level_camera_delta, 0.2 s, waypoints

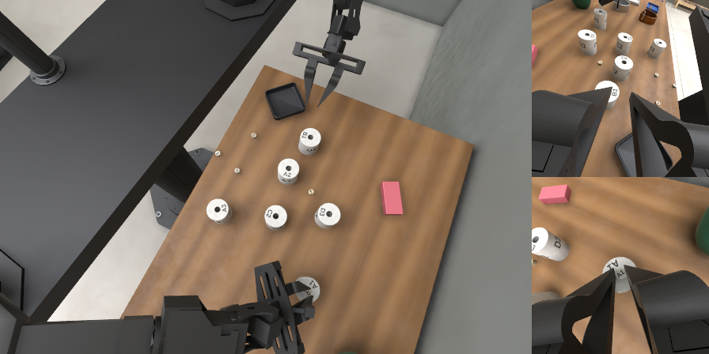R 62 593 -55, 58 80 16, 27 0 -96, 12. L 93 545 349, -29 59 -75, -93 0 36, 22. Camera 676, -2 95 30, 100 3 0

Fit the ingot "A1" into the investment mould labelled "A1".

R501501500500500500495 L500500500
